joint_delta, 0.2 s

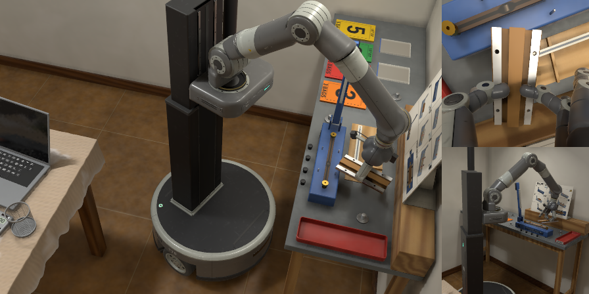R joints 4 41 10 93 -20 63 -101, 619 49 103, -12 5 -99, 0 100 5, 15, tips 0 -21 158, 30 108 170, 0 17 160, -30 100 175. Torso joints 784. Base. Camera 921 -1196 1495, -40 54 -74, 79 61 2

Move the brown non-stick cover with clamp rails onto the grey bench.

R515547519441446528370485t500503498i500501500m500495497r500500500
